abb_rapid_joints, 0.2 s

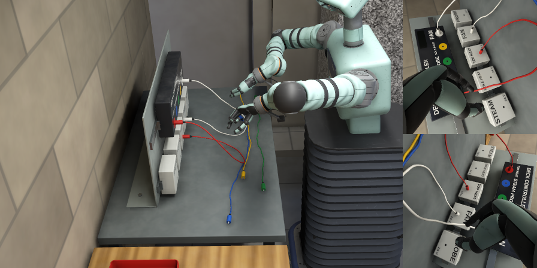R joints 52 61 -59 141 38 -99 47, 458 -174 142, 64 -46 -61, 60 80 1, 15, tips 13 20 104, 13 58 106, 6 37 62. L joints 106 67 -107 143 48 -91 77, 460 168 190, 62 48 -63, -61 79 0, 15, tips 13 -20 104, 13 -59 105, 5 -37 62. Torso joints 246. Base. Camera 419 1623 1117, 9 -83 -54, -100 -6 -7
T_ROB_R: MoveAbsJ [51.8,60.6,-59.4,140.5,37.7,-99.0,47.2], vmax, fine, tool0;
T_ROB_R: g_MoveTo 14.6;
T_ROB_R: Set_thumb [13.2,20.2,104.2];
T_ROB_R: Set_index [13.1,58.0,105.6];
T_ROB_R: Set_middle [5.6,36.9,62.0];
T_ROB_L: MoveAbsJ [105.8,66.6,-106.8,142.7,47.7,-90.6,76.8], vmax, fine, tool0;
T_ROB_L: g_MoveTo 14.8;
T_ROB_L: Set_thumb [12.8,-20.3,104.3];
T_ROB_L: Set_index [13.2,-58.7,105.2];
T_ROB_L: Set_middle [4.9,-36.7,62.0];
Set_torso [246.3];
Set_base [0.0,0.0,0.0];

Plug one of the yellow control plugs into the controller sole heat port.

T_ROB_R: MoveAbsJ [47.1,64.9,-56.2,141.6,39.4,-104.7,53.4], vmax, fine, tool0;
T_ROB_R: Set_thumb [13.1,20.2,104.2];
T_ROB_R: Set_index [13.4,57.8,105.6];
T_ROB_R: Set_middle [5.6,36.9,61.5];
T_ROB_L: MoveAbsJ [103.9,60.6,-106.3,142.2,56.9,-106.2,90.1], vmax, fine, tool0;
T_ROB_L: g_MoveTo 14.7;
T_ROB_L: Set_thumb [12.6,-20.3,104.3];
T_ROB_L: Set_index [13.2,-58.0,105.1];
T_ROB_L: Set_middle [5.2,-36.1,61.6];
Set_base [0.1,0.0,0.0];
